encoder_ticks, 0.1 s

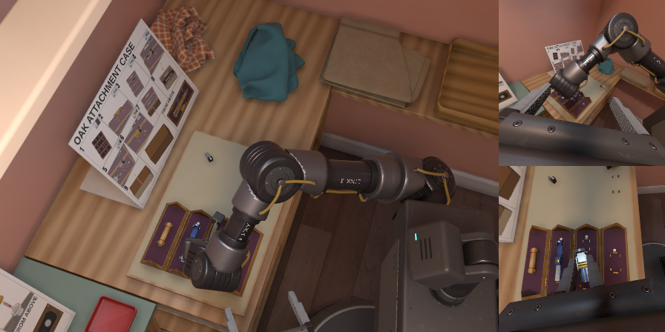R joints 117 -12 -135 87 -76 28 81, 531 -138 89, 3 -52 -85, -100 -5 0, 19. L joints 125 56 -76 144 -42 1 -44, 387 90 409, 42 -83 -37, -90 -42 -8, 110. Torso joints 632. Camera 381 379 1461, 6 -48 -88, -99 -15 2
3376,1914,517,3035,1181,2369,2966,19,3474,2680,1183,3684,1574,2057,1544,110,632

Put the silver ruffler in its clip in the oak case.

3339,1878,509,2941,1153,2424,2997,0,3473,2681,1183,3683,1575,2058,1543,110,632
